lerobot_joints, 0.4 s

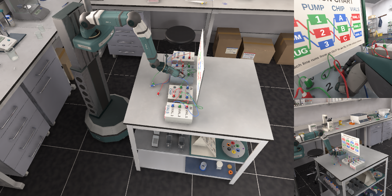R joints -7 76 89 -51 64, 735 123 79, 56 62 -55, 77 -63 8, 10, tips 17 29 106, 18 65 107, 6 43 74. Torso joints 822. Base. Camera 1007 -1030 1173, -30 58 -76, 91 41 -5
{"j1.pos": -7.3, "j2.pos": 75.6, "j3.pos": 88.5, "j4.pos": -51.0, "j5.pos": 64.4, "grip.pos": 11, "thumb_x.pos": 17.0, "thumb_y.pos": 28.8, "thumb_z.pos": 106.2, "index_x.pos": 17.6, "index_y.pos": 65.2, "index_z.pos": 107.5, "middle_x.pos": 6.3, "middle_y.pos": 43.3, "middle_z.pos": 74.3, "t1.pos": 822.2, "forward.pos": 0.0, "left.pos": 0.0, "turn_left.pos": 0.0}

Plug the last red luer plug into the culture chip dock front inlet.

{"j1.pos": -5.6, "j2.pos": 73.5, "j3.pos": 91.4, "j4.pos": -51.7, "j5.pos": 64.3, "grip.pos": 24, "thumb_x.pos": 16.5, "thumb_y.pos": 19.9, "thumb_z.pos": 106.2, "index_x.pos": 16.3, "index_y.pos": 73.3, "index_z.pos": 107.5, "middle_x.pos": 6.2, "middle_y.pos": 43.4, "middle_z.pos": 74.6, "t1.pos": 822.2, "forward.pos": 0.0, "left.pos": 0.0, "turn_left.pos": 0.0}
